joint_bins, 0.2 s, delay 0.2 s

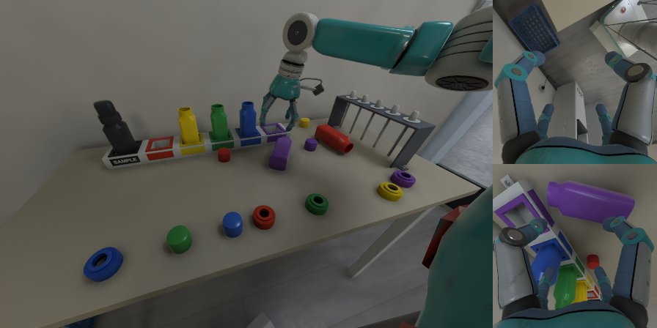R joints 31 57 -25 93 62 -88 -66, 488 -413 134, 17 5 -98, -2 100 5, 94, tips 0 -54 123, 53 0 123, 0 53 123, -53 0 123. L joints 94 89 -84 128 -73 83 -34, 349 327 326, -1 1 -100, 0 -100 -1, 100, tips 0 57 123, 57 0 123, 0 -57 123, -57 0 123. Torso joints 493. Base. Head -36 38. Camera 146 -51 339, 64 -46 -62, -59 -81 0

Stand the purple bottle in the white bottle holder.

132 122 125 101 139 117 125 189 128 128 128 128 128 128 128 128 128 128 128 128 128 128 128 128 128 128 128 203 128 128 128 128 128 128 128 128 128 128 128 128 128 128 128 128 128 128
